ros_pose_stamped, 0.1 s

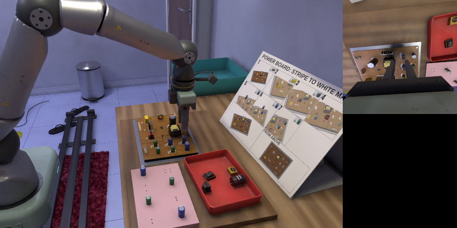R 568 40 102, 0 1 -100, 0 -100 -1, 27. Base. Camera 381 -693 561, 17 85 -49, 98 -21 -1
pose: {position: {x: 0.5680, y: 0.0397, z: 0.1023}, orientation: {x: -1.000, y: 0.000, z: 0.002, w: 0.003}}
gripper: {position: 0.0275}
base: {forward: 0.0000, left: 0.0000, turn_left: 0.000}

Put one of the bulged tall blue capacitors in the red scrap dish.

pose: {position: {x: 0.5694, y: 0.0290, z: 0.0942}, orientation: {x: -1.000, y: 0.000, z: 0.002, w: 0.001}}
base: {forward: 0.0001, left: 0.0001, turn_left: 0.000}
